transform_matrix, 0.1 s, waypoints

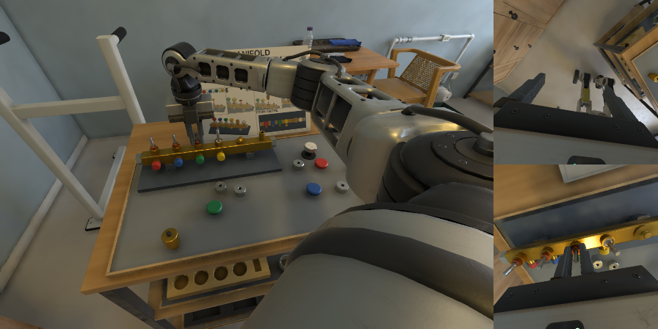R 530 -314 912, 0 0 -100, -57 -82 0, 15. L 364 275 1073, 0 0 -100, 0 -100 0, 110. Base. Head -47 43. Camera 97 -60 1269, 50 -53 -69, -73 -69 0
right matrix: 0.822 -0.569 -0.004 0.530 -0.569 -0.822 0.001 -0.314 -0.004 0.001 -1.000 0.912; gripper: 0.015
left matrix: 1.000 0.001 0.001 0.364 0.001 -1.000 -0.001 0.275 0.001 0.001 -1.000 1.073; gripper: 0.110
base: 0.000 0.000 0.000
head: -0.814 0.756

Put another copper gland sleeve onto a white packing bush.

right matrix: 0.822 -0.570 -0.004 0.530 -0.570 -0.822 0.002 -0.314 -0.004 0.001 -1.000 0.913; gripper: 0.028
head: -0.808 0.756
